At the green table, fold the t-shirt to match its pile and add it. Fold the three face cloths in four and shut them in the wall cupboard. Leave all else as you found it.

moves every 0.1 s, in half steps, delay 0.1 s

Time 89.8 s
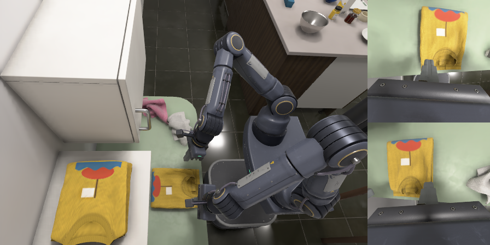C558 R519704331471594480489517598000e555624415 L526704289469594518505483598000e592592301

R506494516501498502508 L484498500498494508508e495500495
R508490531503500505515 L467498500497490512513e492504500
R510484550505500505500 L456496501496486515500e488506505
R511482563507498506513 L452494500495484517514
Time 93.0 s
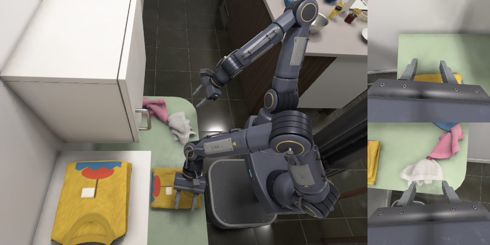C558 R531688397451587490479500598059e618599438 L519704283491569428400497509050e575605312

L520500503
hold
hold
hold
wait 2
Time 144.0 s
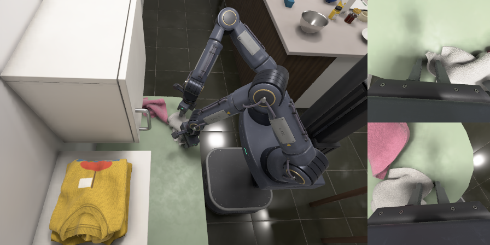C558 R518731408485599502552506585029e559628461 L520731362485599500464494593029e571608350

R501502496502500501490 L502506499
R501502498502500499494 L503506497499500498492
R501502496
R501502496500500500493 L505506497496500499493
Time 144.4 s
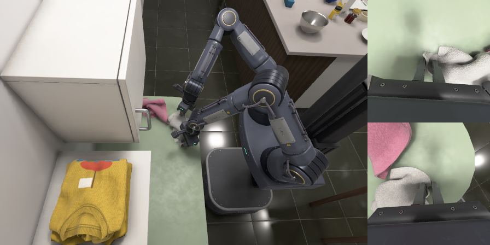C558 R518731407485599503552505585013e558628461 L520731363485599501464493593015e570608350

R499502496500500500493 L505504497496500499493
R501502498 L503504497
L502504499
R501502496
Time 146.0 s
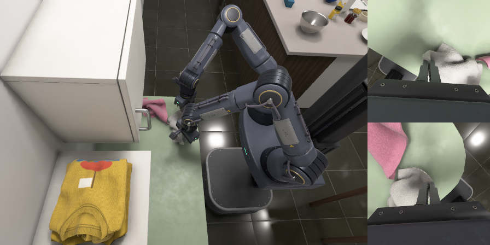C558 R518718406500600497572502569004e561624462 L520719362501600503437498578003e572603345

R506456493491522487500 L504456491507472487500
R506454491488522491500 L505452489511470490500
R507452487487524493500e519492513 L507452487513470491500
R508452486487524493500 L506454485513472491500
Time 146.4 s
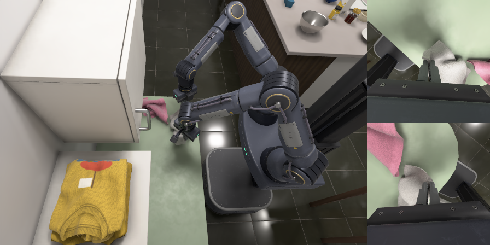C558 R519708404507599488583501556004e565621464 L521709360508599512421499562003e574599339

R505452487486522492500 L504452485515472491500
R505450487486522492500 L506450485514472493500
R505452487486524492500 L506452485514472493500
R506452485487522493500 L506452485513472491500
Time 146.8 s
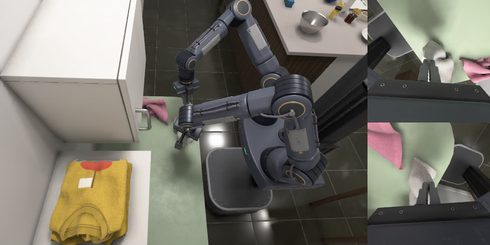C558 R520698401509597476592501540004e570618466 L522698357510597524410498544003e578594331

R504452485487522495500e516490508 L505452483513472491500
R505448481487522495500e519490507 L506448479512470493500
R509446467489520495500e515484498 L509446467511472497500
R510440453488520497500 L510440453511474499500
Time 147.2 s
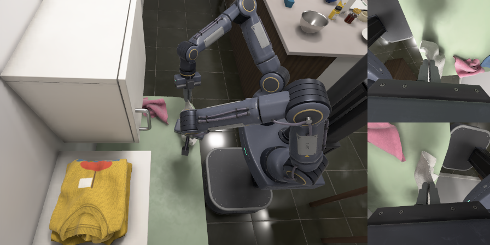C558 R521687397509593465597500525004e574614466 L523687352508594534403500523003e583589323

R512440445488518499500 L512440447513476499500
R512440447490518499500 L512440445511478499500
R510440447490518497500 L510440445511476499500
R510442447490518497500e506482485 L510442445511476499500
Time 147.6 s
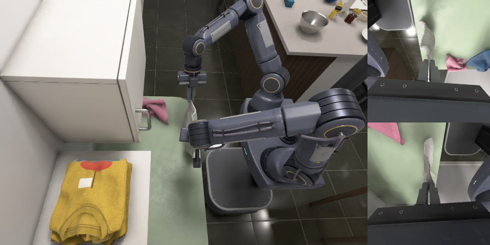C558 R523674385504590457599500511004e578608462 L525674340501590543400499505003e593584312

R510456438492512500500e494490482 L510458438507484498500
R510472430494508500500e480492474 L508474430504492499500
R508484421e468496465 L506484421
R507492419e462500457 L507492419500498500500
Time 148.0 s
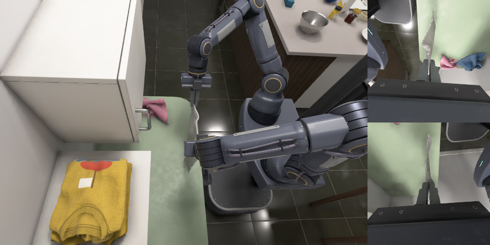C558 R525667370502588453600500504004e574606457 L526667325498588547400500497003e598583304

R507496419e460502454 L507496419
R508494421e461502453 L509494420
R509494420 L508494421
R509494420 L506494421
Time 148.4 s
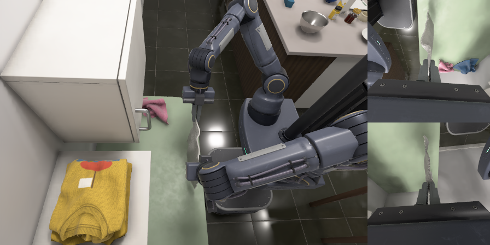C558 R526666352502588453600500504004e566606446 L527666308498588547400500496003e598584299

R509494420 L509494420
R507494425e467508444 L508494423
R506496446 L506496444
R504498468 L504498468
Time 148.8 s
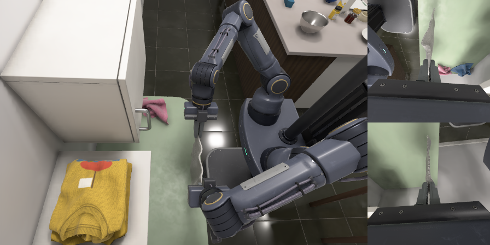C558 R527665336502589454600500504004e559607434 L528665291498588547400500496003e596585295

R503498488 L503498488
R502498499
hold
hold
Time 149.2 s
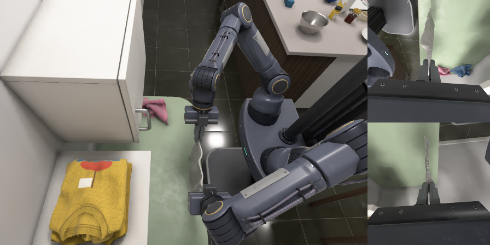C558 R527665335502588453600500504004e559607433 L528665290498588547400500496003e595585295

hold
hold
R501498502 L503498505
R501498504
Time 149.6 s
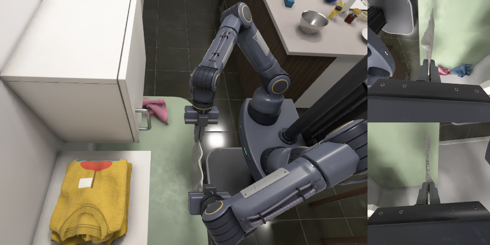C558 R527665335502588453600500504004e559607433 L528665290498588547400500496003e595585295

hold
L501500502
hold
hold
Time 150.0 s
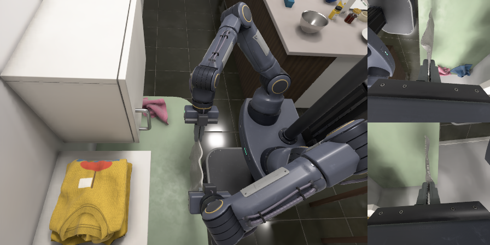C558 R527665335502588453600500504004e559607433 L528665290498588547400500496003e595585295

hold
hold
hold
hold
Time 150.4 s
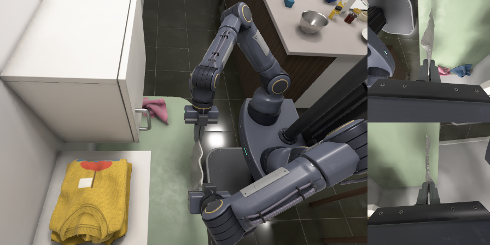C558 R527665335502588453600500504004e559607433 L528665290498588547400500496003e595585295

hold
hold
hold
hold
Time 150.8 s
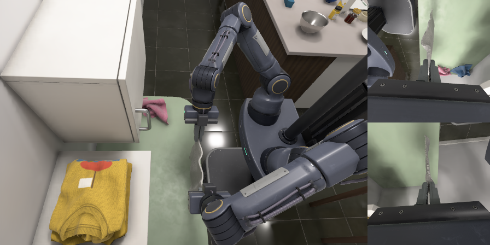C558 R527665335502588453600500504004e559607433 L528665290498588547400500496003e595585295

hold
hold
hold
R511506507 L510504503
R518514511 L519512505
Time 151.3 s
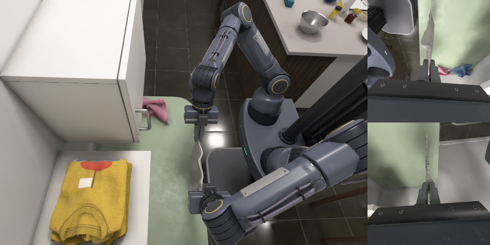C558 R527665335502588453600500504004e559607434 L528665290498588547400500496003e596585295

R527520515 L527520507e512496503
R531526516 L530526510
R521532514499500502500 L521532507499500502500
R506538510499500504500 L505538503498500506500
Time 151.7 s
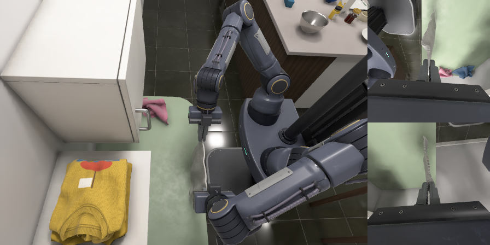C558 R532670338501588453600500504004e561606437 L534671292498588547400500496003e598584295

R491542504500500508500 L491542502500500508500
R481544501500500508500e485516496 L481542501500500508500
R473538499500500508500e479520494 L473538499500498508500
R467536502500500508500 L467536500500498508500
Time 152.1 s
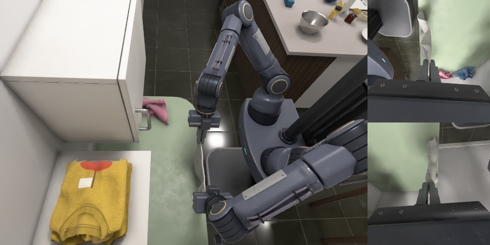C558 R529680338497588453600505504004e559609436 L531680292494588547400495497003e593586295

R465532501500500508500 L465532499500500508500
R465532499500500508500 L465532499500500508500
R465532499500500508500 L465532499500500508500
R465534499500500508500 L465532499497500510500
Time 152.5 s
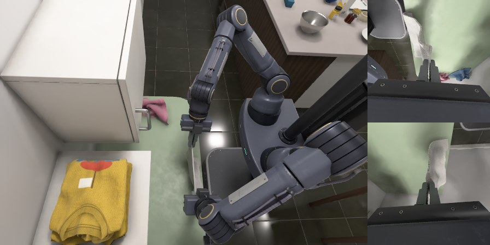C558 R521687338492588453599511504004e555612434 L523688292489588547401489497003e584590295

R465532499497500510500 L463532499497498510500
R465532501499500510500 L463532499499498510500
R465530501499500510500e482524491 L465532499501500511500
R463532499499500510500 L463532499499500510500
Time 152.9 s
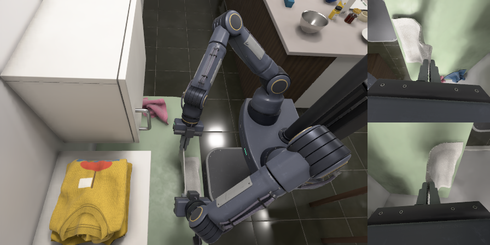C558 R513695338486587453598518504004e551616432 L515695291483587546402483496003e577595295

R461532500499502510500 L463532499499500510500
R467528500499500510500 L465528499499500510500
R477520500 L477520500500500508500
R485512500499500504500 L487510501
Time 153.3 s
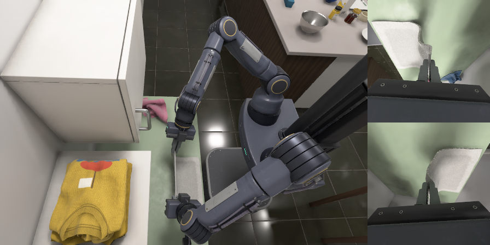C558 R505702338480586452597525504004e548620430 L507702291477586546403476497003e571600293

L496502501
L499500502499498502500
hold
hold
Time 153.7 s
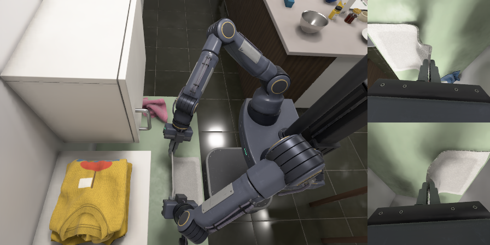C558 R504703338479585452597526504004e548620430 L505703291475585546403474496003e570600293

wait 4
L502498501
hold
R504500501499500502500 L504500501499502502500
R510504501501500504500 L512502501498502506500
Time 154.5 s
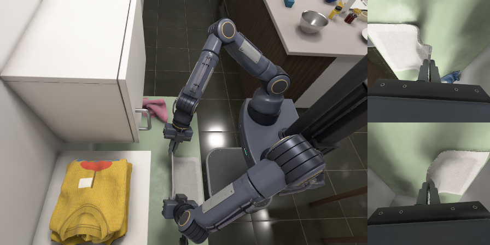C558 R504703338479585452596526504004e548620430 L505703291475585546403474497003e570600293

R520508501500500508500 L520506501500500508500
R531510502499500512500 L529510501499498512500
R534516503500500515500 L534514503498500514500
R535518501500500515500e536442441 L537518501500500515500
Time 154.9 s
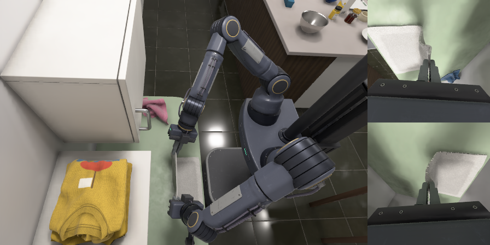C558 R509706338472583452594534504004e552613425 L511706291468583545406466497003e575598290

R535520501499500512500e546436417 L532518502501500513500
R532518502499500510500e553440400 L529518501499500510500
R530520504500500508500e562450382 L526516503499500510500
R528520503500500508500e570464367 L529518501499500510500
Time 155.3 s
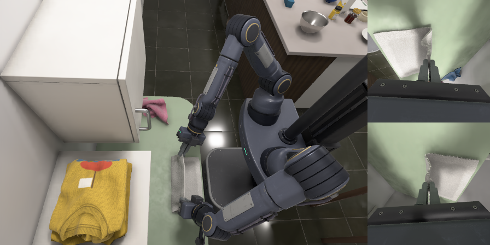C558 R516711338466580452591541504004e564600404 L517710291461580546409458497003e578597285

R530518504499500510500e568482373 L531520500499500510500
R530518506499500512500e556498395 L531520502499500512500
R530524506501502513500e541510416 L532522504499500512500
R528526505501502513500e528518431 L532524504499500510500e497514479
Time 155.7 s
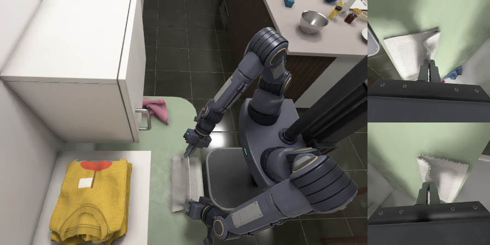C558 R522715338459577451587549503004e576599380 L524715291455577545413451497003e580599279

R528526503499500512500e520522441 L530526504499500510500
R530528504499500512500e514524448 L528528503499500512500
R530528504501500511500e516528446 L529526501499500512500
R528528503499500510500 L531526502499502510500
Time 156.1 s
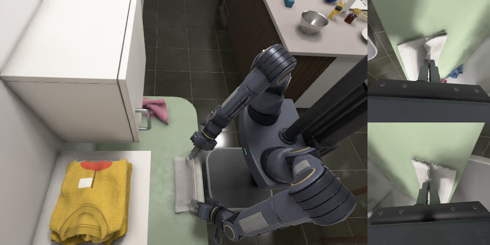C558 R528721339452573451583556503004e580604368 L530721292449573545417444497003e579603273

R528528503500500508500 L528528503500502508500
R522522504500502506500 L522522504500500506500
R514512502499500504500 L515512504499500504500
R510506503 L508504502
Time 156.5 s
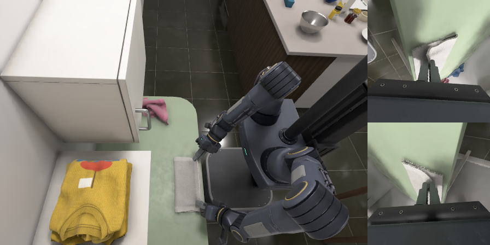C558 R533726339449571451580560503004e583609359 L534726292446571545420440497003e577607269

L503500503499500502500
hold
hold
R506500502 L506500502
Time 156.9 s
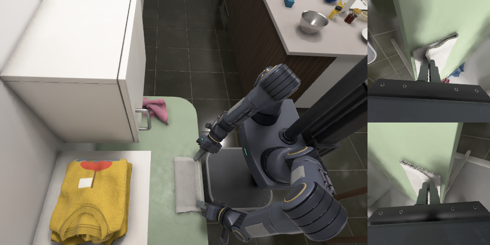C558 R533727339449571451580560503004e583610359 L535727292445571545420440497003e577608269

R512502503500500500514 L512502501500500500515
R510500503
L506498502
R501496502 L501496502
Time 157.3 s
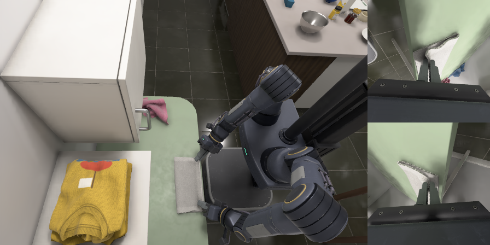C558 R534727339449571451580560503006e583610359 L536727292445571545420440497014e577608268

L501494502
R505496503 L504496499
R510496509 L510496494
R519494515 L520494489
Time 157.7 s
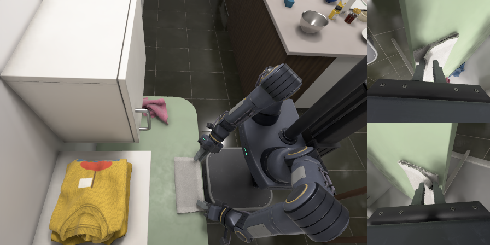C558 R535726339449571451580560503018e584609359 L537726291445571545420440497018e578607268

R525492521e514496495 L529492485
R535488526e519492497 L536486480
R536484528 L538482481
R523484524504496499500 L523484490494504498500
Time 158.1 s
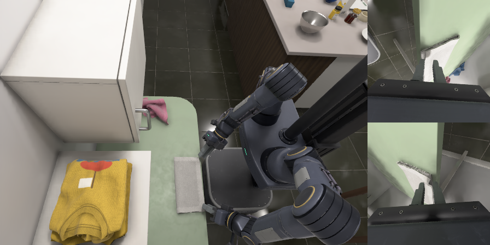C558 R542724344449571451580560503018e587607359 L544724287445570545420440497018e583605267

R506486518509492496505 L504486501489508495503
R497482520516486494500 L493486511484512492500
R496478524522482493509 L491482512480514489505
R495476528525480492500 L491478512478516490500
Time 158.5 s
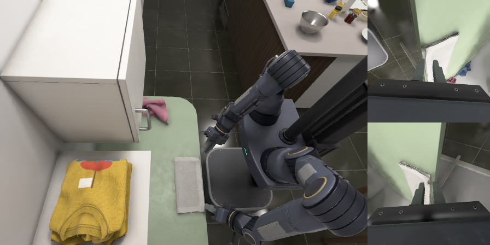C558 R542720349456578455581556518025e587599369 L543721288453578541417445510023e586599273

R495476528525480492506 L491478512476516490500
R495476528523480491500 L491480512476516490500
R497476528523480491504 L491478512478516490504
R494476530524480494500 L491478510478516490500
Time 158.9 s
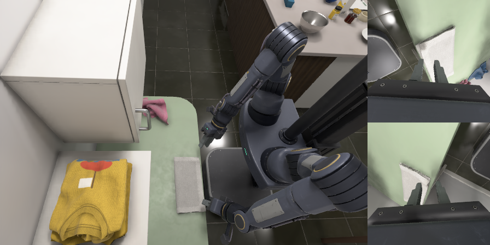C558 R541715354468588464580545539035e583590390 L541716290464588531416455530027e589592283

R492476529524480494503 L491480510478516490500
R490474530524482494500 L491480510478516488500
R489472532522482493503 L489478512478516488504
R494476531522480493500 L490480516477518492500
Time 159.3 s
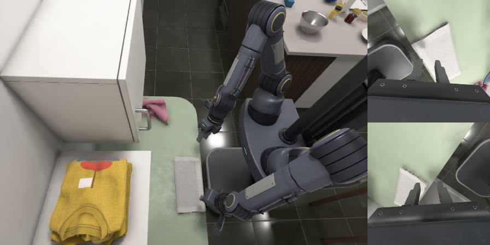C558 R538710361476594477575533558041e575591415 L538712292474595520417468546031e589588295

R491478535519478497500 L490486524479520494500
R484484539516476502500 L489496534482522499500
R474486545513476505505e499506537 L486504544483526502500
R471486548513476507500e501506535 L487506550482528504500
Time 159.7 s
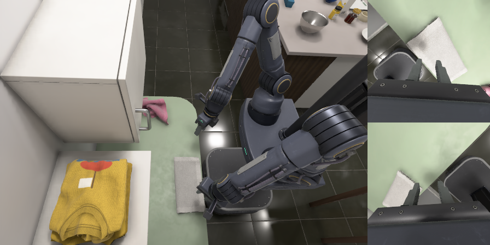C558 R534706369479597485563525574046e574592425 L535711299478597510426477564031e587587307

R471488548513476507500e505502530 L484506552484528504504
R471486546513476507500e507502527 L486506552484528504500
R471486546513476507504 L485506550482528504505
R472486544512476509500 L485504548484526504500
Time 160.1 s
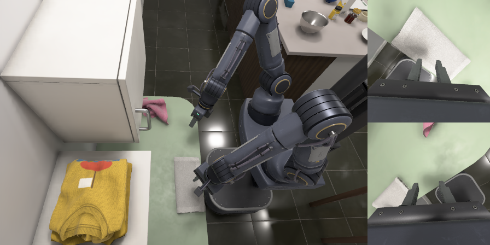C558 R528703380476597490547520586050e576593431 L532713310477597502443485580036e584588319

R469486546512476509503 L485504548484526504500
R471486546513476507500 L485506548485528502500
R471486546513476507500 L485506550485528502503
R472486544512476509500 L485504550484528504500
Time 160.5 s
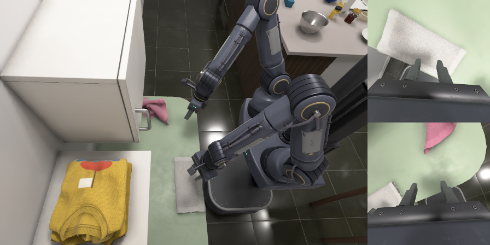C558 R521700390472596494529514595053e578593436 L528714321475597495461494592039e584591332

R470486544512476509504 L485504550484528504500
R470486544513476507500 L485504548484528504500
R471486546513476507500 L485506548484526504503
R472484544512476509500 L485506548484526504500
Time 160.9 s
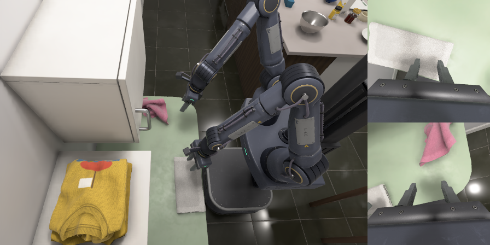C558 R514698400467594497510507599057e581593440 L525715332470595489481505598042e585595346

R472484542512478509503 L485504548485526502500
R479490532509484506500 L489502534489520501500
R487494519505490503500 L493502521493512502500
R494494507 L497500510498506501500
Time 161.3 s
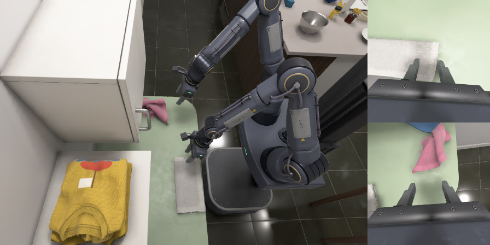C558 R509696407463593498497501600060e582593443 L522716340467593486496514599042e588599355

R500496500502498501500
hold
hold
hold
hold
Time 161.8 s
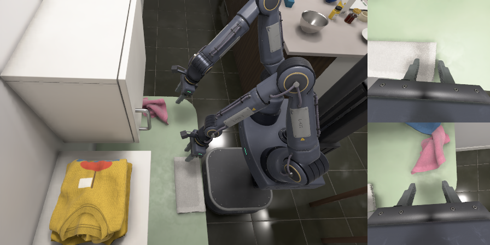C558 R509695408463593499496500600060e582593443 L522716340466593486496514599042e588599355

R503498497 L501500496
R503498495 L502500494
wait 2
L502498499
hold
L502502499
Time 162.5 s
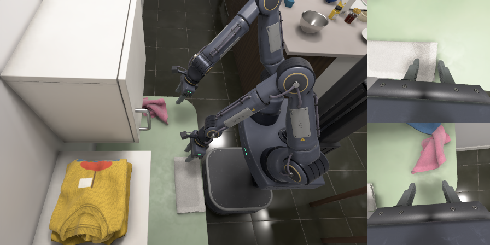C558 R509695407463593499496500600060e582593443 L522716340466593486496514599042e587598354

L502510499501500498500
L504522499502500494500
L504532501502500492500
L504538501502498492500
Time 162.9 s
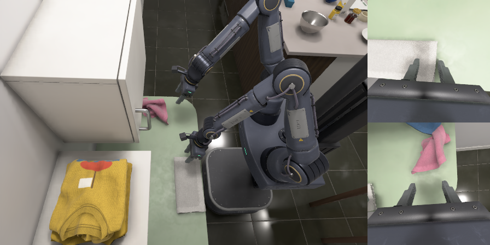C558 R509695407463593499496500600060e582593443 L522721340470594486497513599042e583601354

L504538501502498492500
L502532499502500492500
L503524497501500496500
L502516499
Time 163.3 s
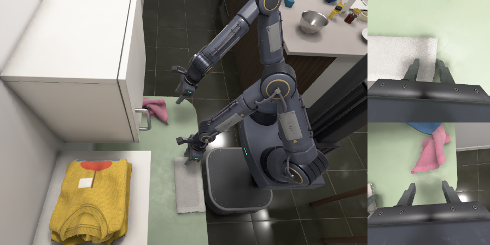C558 R509695407463593499496500600060e582593443 L522728340475596487497513599042e577605354

L502512501
L500510500
L501506498
L502504499
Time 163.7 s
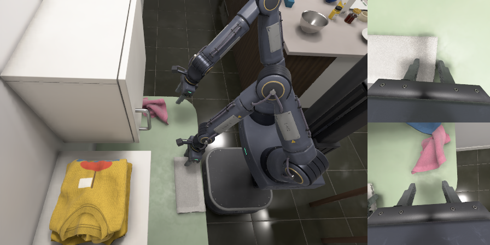C558 R509695407463593499496500600060e582593443 L522731340475596487497512599042e576606354

hold
hold
L502502499500500500493
hold
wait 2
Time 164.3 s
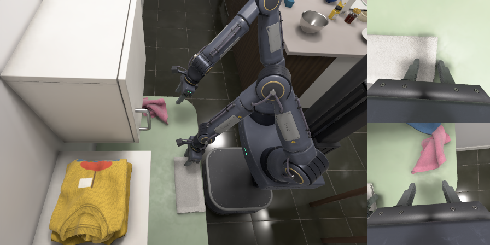C558 R509695407463593499496500600060e582593443 L522731340474596487496513599035e576606354

hold
hold
L502502499500500500492
L502502494
L502502492502500501492
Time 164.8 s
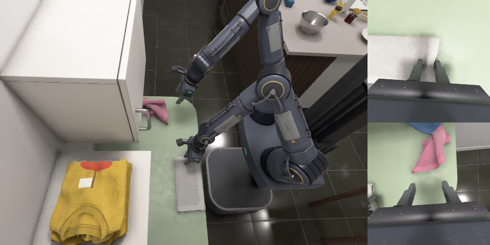C558 R509695407463593499496500600060e582593443 L522731340474596487496513599027e576606354

L503502490
L503502490500500500493
L503502490
L503502490500500500493
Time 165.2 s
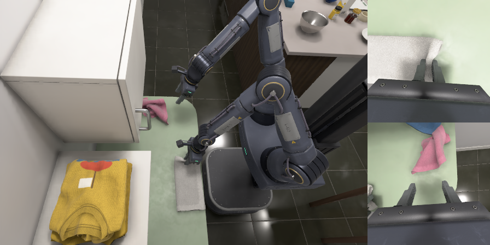C558 R509695407463593499496500600060e582593443 L522730338474596487496513599014e575606353

L503502488502500499493
L503502488502500499494
L503502488500500500494
L503502490500500500495
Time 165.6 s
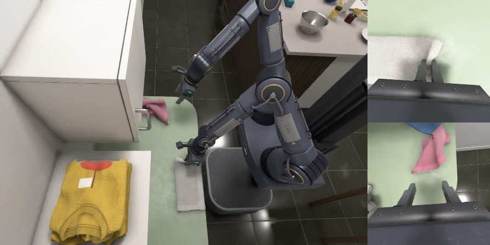C558 R509695407463593499496500600060e582593443 L522730336475596487497512599010e574605351

L503502490500500500495
L502502492500500500495
hold
L503502497
